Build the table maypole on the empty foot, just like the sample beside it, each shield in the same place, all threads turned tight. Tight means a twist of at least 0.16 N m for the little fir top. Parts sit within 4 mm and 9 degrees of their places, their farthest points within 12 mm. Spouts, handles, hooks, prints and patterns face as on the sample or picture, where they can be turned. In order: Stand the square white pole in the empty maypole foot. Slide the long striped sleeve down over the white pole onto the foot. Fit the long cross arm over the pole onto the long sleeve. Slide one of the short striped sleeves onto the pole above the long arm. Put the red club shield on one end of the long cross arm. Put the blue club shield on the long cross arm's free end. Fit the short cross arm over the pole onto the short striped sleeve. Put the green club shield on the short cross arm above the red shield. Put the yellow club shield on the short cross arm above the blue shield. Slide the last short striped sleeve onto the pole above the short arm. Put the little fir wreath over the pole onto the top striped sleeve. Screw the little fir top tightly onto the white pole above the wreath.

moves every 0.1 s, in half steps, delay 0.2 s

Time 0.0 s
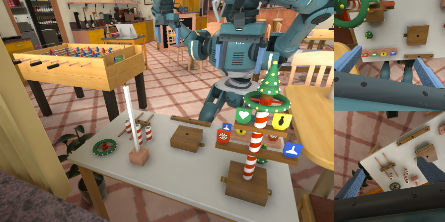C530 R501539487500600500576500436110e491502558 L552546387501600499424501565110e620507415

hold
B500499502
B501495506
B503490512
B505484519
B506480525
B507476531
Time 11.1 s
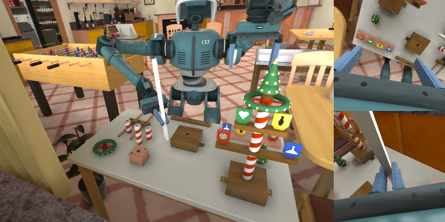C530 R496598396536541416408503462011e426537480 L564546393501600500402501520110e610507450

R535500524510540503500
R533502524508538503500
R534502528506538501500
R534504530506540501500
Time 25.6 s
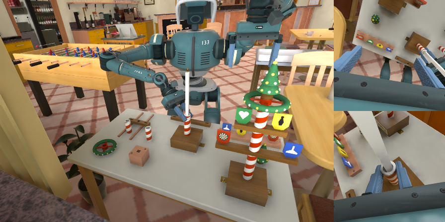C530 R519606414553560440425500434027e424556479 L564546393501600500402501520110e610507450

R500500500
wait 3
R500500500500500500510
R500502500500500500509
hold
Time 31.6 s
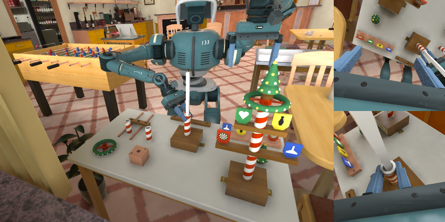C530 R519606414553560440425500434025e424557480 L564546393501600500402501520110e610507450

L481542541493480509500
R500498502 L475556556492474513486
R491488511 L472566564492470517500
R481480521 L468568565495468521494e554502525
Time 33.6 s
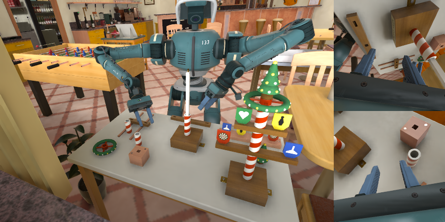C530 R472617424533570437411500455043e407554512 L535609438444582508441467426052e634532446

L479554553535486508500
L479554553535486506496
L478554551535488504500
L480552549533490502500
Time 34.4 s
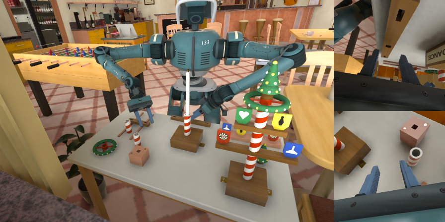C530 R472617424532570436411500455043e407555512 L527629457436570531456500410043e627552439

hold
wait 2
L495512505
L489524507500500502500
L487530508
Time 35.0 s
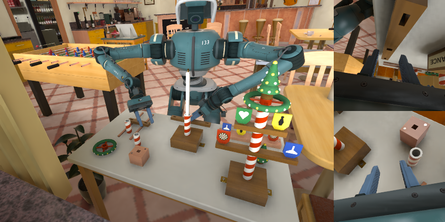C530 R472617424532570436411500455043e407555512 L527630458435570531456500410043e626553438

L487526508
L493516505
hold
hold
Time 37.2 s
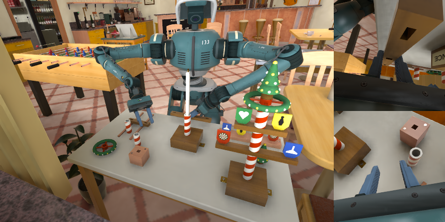C530 R472617424532570436411500455043e407554511 L524624458435569532456500410025e625548438

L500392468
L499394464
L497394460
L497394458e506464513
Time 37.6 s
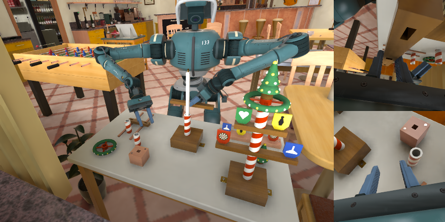C530 R472617424532570436411500455043e407555512 L524602452435570531456500410025e631540442

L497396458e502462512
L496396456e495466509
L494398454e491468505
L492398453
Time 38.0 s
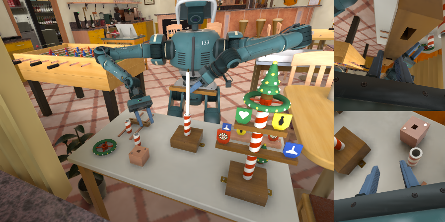C530 R472617424532570436411500455043e407555512 L524579442436570531456500410025e632532445

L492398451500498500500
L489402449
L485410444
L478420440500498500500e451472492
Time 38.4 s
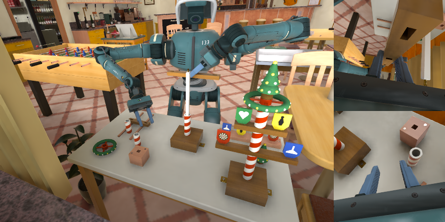C530 R472617424532570436411500455043e407555512 L522558432436570531457500410025e627526445

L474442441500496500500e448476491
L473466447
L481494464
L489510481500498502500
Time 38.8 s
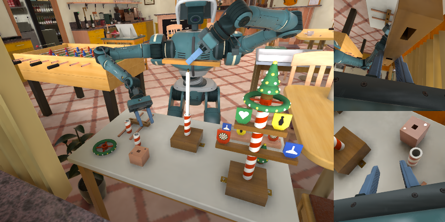C530 R472617424532570436411500455043e407554512 L517545420435570530458500409025e616521442

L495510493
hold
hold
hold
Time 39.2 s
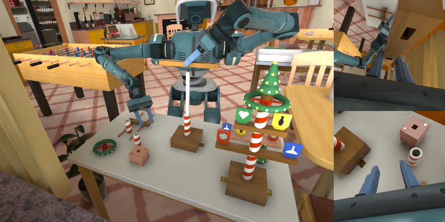C530 R472617424532570436411500455043e407554512 L515547418435570529459500409025e614522441

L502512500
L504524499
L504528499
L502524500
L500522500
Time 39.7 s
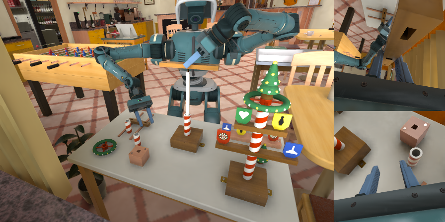C530 R472617424532570436411500455043e407554512 L516550418435570529459500409025e615524441

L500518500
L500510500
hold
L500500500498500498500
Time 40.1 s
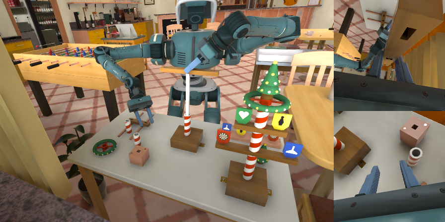C530 R472617424532570436411500455043e407554512 L516554418434570529459500409025e616526440

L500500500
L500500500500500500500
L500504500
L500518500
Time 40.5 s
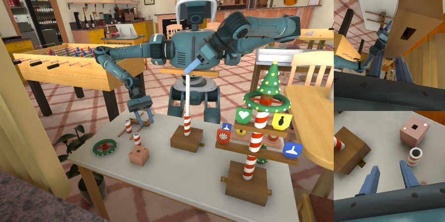C530 R472617424532570436411500455043e407554512 L516554418435570529459500409025e616526440

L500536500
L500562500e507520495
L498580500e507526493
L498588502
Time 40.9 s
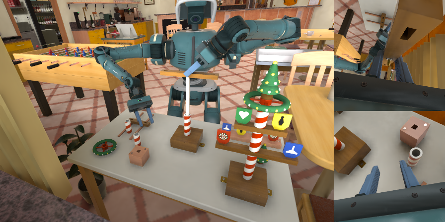C530 R472617424532570436411500455043e407555512 L516559418435570529459500409025e617528440

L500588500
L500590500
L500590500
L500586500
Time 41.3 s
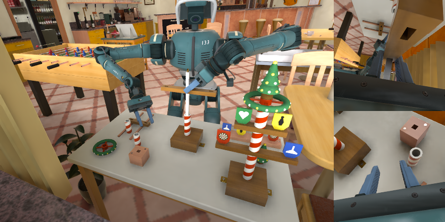C530 R472617424532570436411500455043e407555512 L516578418434570529459500409025e618537437

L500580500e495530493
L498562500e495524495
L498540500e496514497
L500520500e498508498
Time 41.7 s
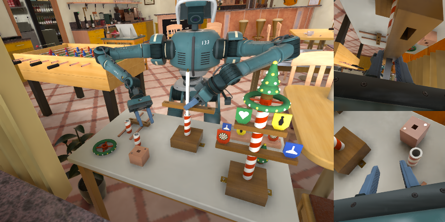C530 R472617424532570436411500455043e407555512 L515595418434569529459500409025e617544436

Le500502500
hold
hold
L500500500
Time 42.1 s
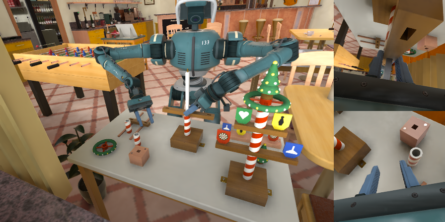C530 R472617424532570436411500455043e407555512 L515599418434569529459500409025e617545435

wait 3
R487504494 L500502500500500500513
R472506486500502500500
R464498474
R463488464500504500500 L502498500
R462484457 L513490494
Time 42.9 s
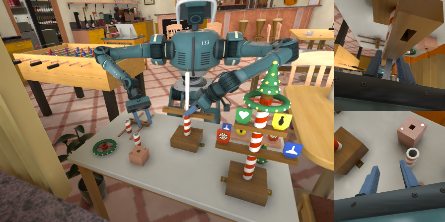C530 R468618422532570436410500456043e407554512 L515599418434569529459500409038e617545435

R464486456 L527480488
R476498469 L541472487500500498500
R490512483 L553468489497500494497
R499514494 L569470501494500487500
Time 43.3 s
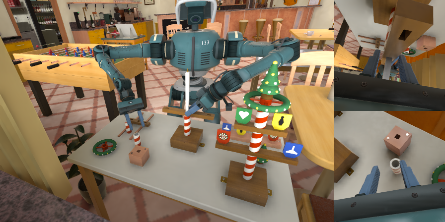C530 R461614413531570436410500457043e408552509 L519596416434570529459500409038e621544437

L586474513491500477497
L599484517488500473500e554452539
L601496513488500471497
L603518501490500473500
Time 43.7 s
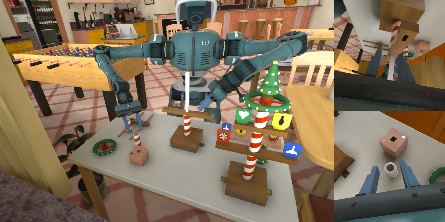C530 R460616411531570435410500457043e408552508 L535590417443578525459499409032e631536444

L603536487490500473500
L602550475491500477500
L597556469491500481497e527510519
L597558469494500483500
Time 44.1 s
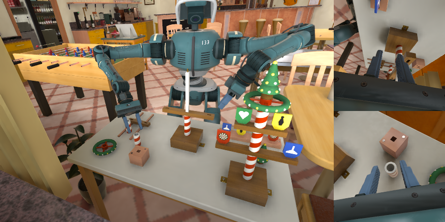C530 R460616412531570435410500457043e408552508 L557595416459589518460500408029e641535450

L597552471494500483500
L602546477494500485500
L606542480494500485500e538532527
L607534486494500487500e541528535
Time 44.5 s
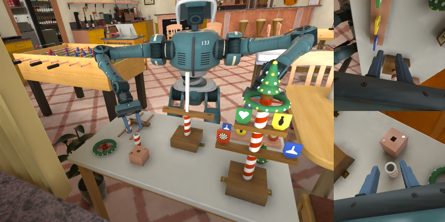C530 R460616412531570435410500457043e408553508 L577607409470594513460500408026e647539455

L606530492494500489497
L598528495497500490500
L582528497497500492500e526528527
L550528499497500494500
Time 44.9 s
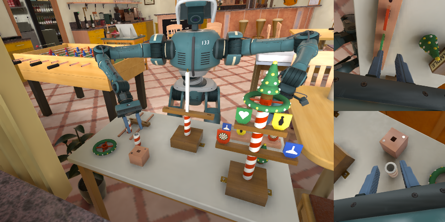C530 R460616412531570435410500457043e408552508 L600614406478597509460499408023e655544462

L524524501
L504514499
hold
hold
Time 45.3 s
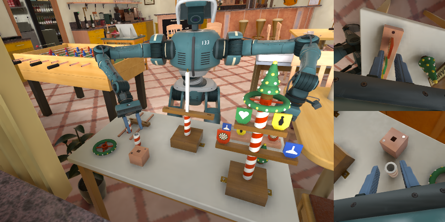C530 R460616412531570435410500457043e408552508 L609619406481598508460499408023e657547464

hold
R500508498500504500500
R501516494500508500500
R503528492500512500500 L500500500
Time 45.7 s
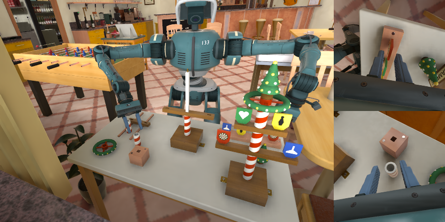C530 R460617411530570435409500458043e408553508 L609619406481598508460499408023e657547464

R505534489500512500500
R505534489
R503528492
R501516496
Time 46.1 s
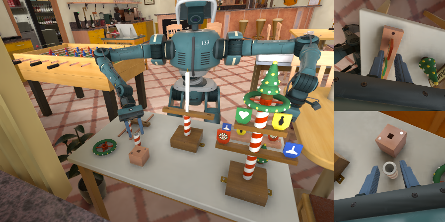C530 R461624409526570434407501464043e409557504 L609619406481598508460499408023e657547464

hold
hold
R500500500500500500479
hold
hold
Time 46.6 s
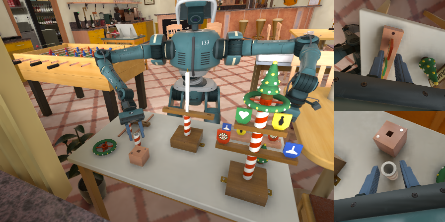C530 R461626409526570433407501464043e410558503 L609619406481598508460499408023e657547464

hold
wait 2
R498500500500500500494
hold
hold
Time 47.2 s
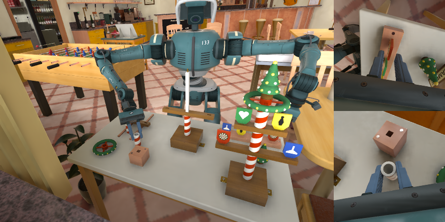C530 R461626409526570433407501464027e410558503 L609619406481598508460499408023e657547464

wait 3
R500482500
R502462500
R506442503500504500500
R511430507500508500500
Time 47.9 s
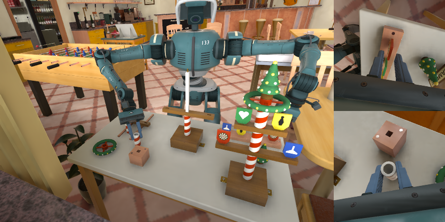C530 R461623409526570433407500464027e409556504 L609619406481598508460499408023e657547464

R518414514500516500500
R527404521500522500500e499466508
R533400524500526500500
R535400524500526500500
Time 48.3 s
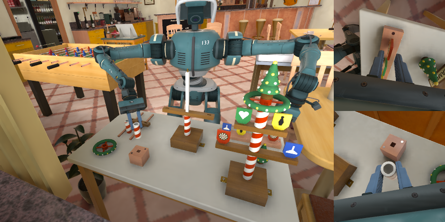C530 R464607411520570432404501472027e408550507 L609619406481598508460500408023e657548464

R537398523500528500500
R539400523500530500500
R541402519500530500500
R542402515500532500500
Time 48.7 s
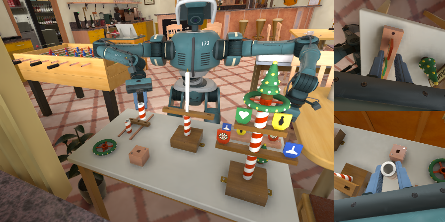C530 R472586417506570429400501492027e411542502 L609619406481598508460499408023e657548464

R547404508500532500500e555424442
R551406501500534500500
R558410494500536500500
R563416492500536500500
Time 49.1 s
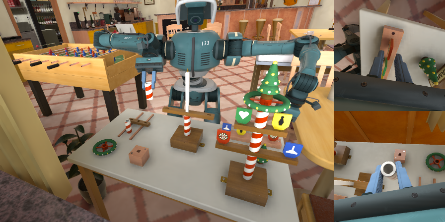C530 R481565420490570430401501515027e422526491 L609619406481598508460499408023e657547464

R571420489500538500500
R575426488500538500500
R581434485500538502500e628438463
R583442487500536502500e635432484
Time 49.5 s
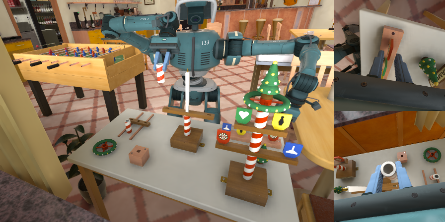C530 R495548418471571436409501541027e444512479 L609619406481598508460500408023e657547464

R579452490498532500500e631436503
R569464489498528500500e614458505
R545486492498518500500e577482502
R522502495500510500500e539492503
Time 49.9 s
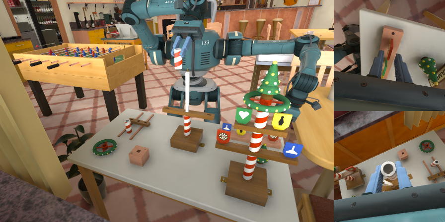C530 R512536415455571445422500563027e471500477 L609619406481598508460499408023e657547464

R506506497
hold
R500502500
hold
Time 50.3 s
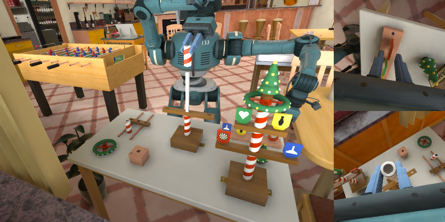C530 R516536414452571448427500569027e477499478 L609619406481598508460499408023e657547464

R500502500
R500512500
R500522500502498500500
R498526500
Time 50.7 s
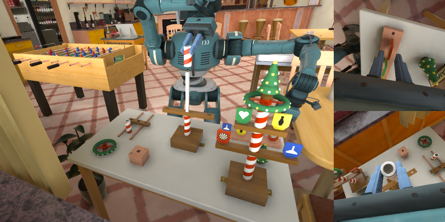C530 R516537415452571448427500568027e476500477 L609619406481598508460499408023e657547464

R500526500
R500524500
R500518498
R500510500
